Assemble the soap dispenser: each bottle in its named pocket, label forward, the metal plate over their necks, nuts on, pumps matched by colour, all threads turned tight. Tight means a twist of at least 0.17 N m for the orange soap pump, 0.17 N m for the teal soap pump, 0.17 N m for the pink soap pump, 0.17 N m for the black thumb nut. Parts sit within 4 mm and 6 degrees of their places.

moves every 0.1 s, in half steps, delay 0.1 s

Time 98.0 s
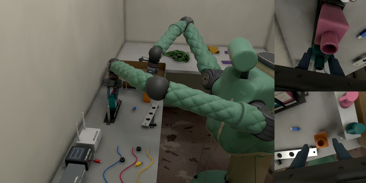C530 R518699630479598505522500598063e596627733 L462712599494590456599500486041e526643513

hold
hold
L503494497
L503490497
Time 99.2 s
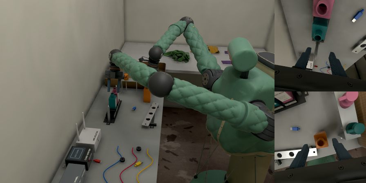C530 R518699630479598504522500598063e596627733 L465694591491592461598500478047e529633503

R500508500 L545528397516526493500
R499522502 L548534396516528493500
R501536503501502498500 L550536397516528493500
R501546503 L551538393516530491500
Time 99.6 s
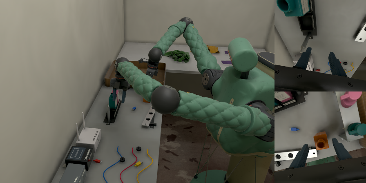C530 R518703630480598504522500597063e595629733 L474700569488596474591500459047e531633472

R502544501 L549536393514530491500
R503534499 L548534396513528490500
R503522499 L550536395513528490500
R504510500 L551536393513528488500
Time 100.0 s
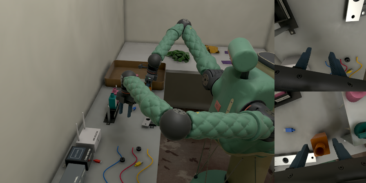C530 R517712630480598505523500597063e592632734 L484708547490599486580500440047e537641441

R504502500500500500473 L551534393513528488500
L550532397512528487500
R502498501 L548532401509524488500
L545530408508518490500e558536420
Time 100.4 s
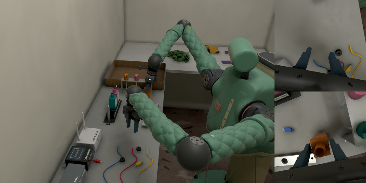C530 R518713630480598505523500597042e591633734 L495716524496600497566500425047e550652415

L537524424505512493500e549526438
L527516444501506496500
L517510464
L510504480
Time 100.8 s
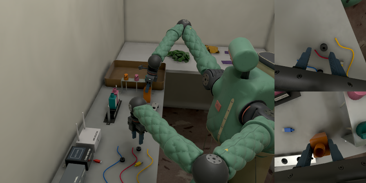C530 R518713630480598505523500597041e591633734 L501721511500600500560500420047e561658400

L506500491
hold
hold
hold
hold
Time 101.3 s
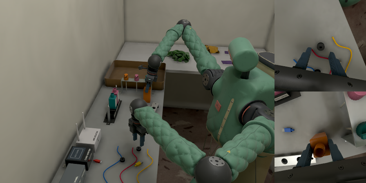C530 R518713630480598505523500597041e591633734 L502722508500600500560500420047e563659398

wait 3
R503494499 L500498500
R503488499
R501472498
R496456494501502503500
R480442481499510502500
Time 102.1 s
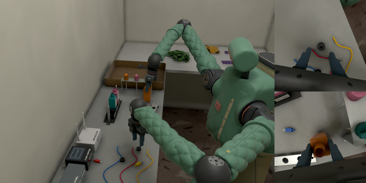C530 R518712630481598505523500597041e592632734 L502722509500600500560500420047e563659398

R459436467500520500500
R441434453500534500500
R431436442500546500500e434368390
R424440437499554502500e432376378
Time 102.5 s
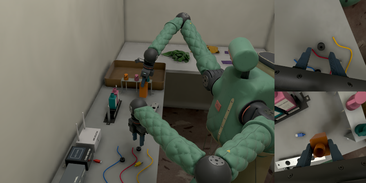C530 R511700626481598507534500594041e585615723 L502722509500600500560500420047e563659398

R419438433499558502500
R421442434499558502500e415438395
R419444433499558502500e400478415
R416450434499558502500e394502425
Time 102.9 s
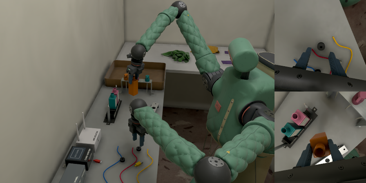C530 R492686610486598516572499569041e571593699 L502722508500600500560500420047e563659398

R415454432499558502500e386522431
R418470431499556502500e381542435
R420490431499554502500e381554435
R431522442499552502500e389568445
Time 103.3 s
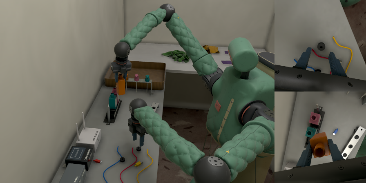C530 R473677595493598520595500533041e549597685 L502722508500600500560500420047e563658398

R445552454499550502500e405560447
R466576471500542500500e432542454 L504496500
R486582486499534502500e452528464
R500572496499522502500e464526477
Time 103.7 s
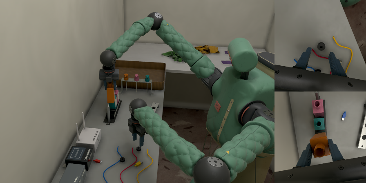C530 R461685586500598521600500500041e532607676 L502722508500600500560500420047e563658398

R503552499500510500500
R504534500500504500500
R503516499
hold
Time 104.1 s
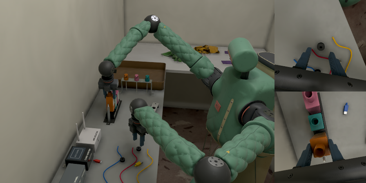C530 R460700585503598521599500486041e528611674 L502722508500600500560500420047e563658398

hold
R503496499
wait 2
R503498499
R501504496
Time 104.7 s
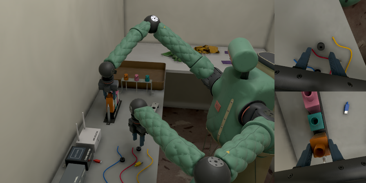C530 R460701585503598521599500486041e528611674 L502722508500600500560500420047e563658398

R501514496
R501524496
R503530499
R503532499
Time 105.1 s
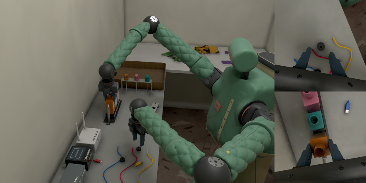C530 R460705584503598521599500486041e526612673 L502722508500600500560500420047e563658398

R503528499
R503520499
R503510499
R503504499
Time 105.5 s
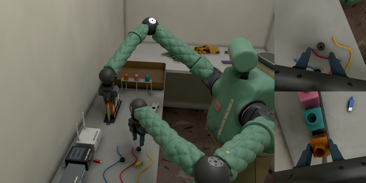C530 R459711584503598521599500486041e525614673 L502722508500600500560500420047e563658398

hold
hold
R503498499500500500511
hold
hold
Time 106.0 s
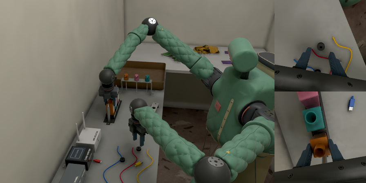C530 R459712584503598521599500486041e524614673 L502722508500600500560500420047e563658398

hold
hold
R503492499
R503482499
R503466499
